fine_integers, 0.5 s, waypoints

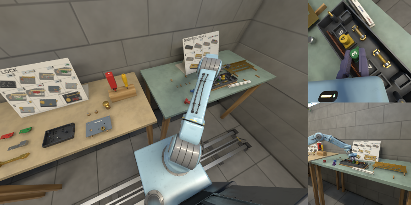R 446 -618 55, -38 -65 -66, -87 50 0, 19. Base. Camera 9 156 614, 57 -23 -79, -38 -93 0
44610,-61778,5502,11731,-20370,5336,1911,0,0,0

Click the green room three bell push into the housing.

44605,-61787,4440,11893,-20335,5311,1108,1,-36,0
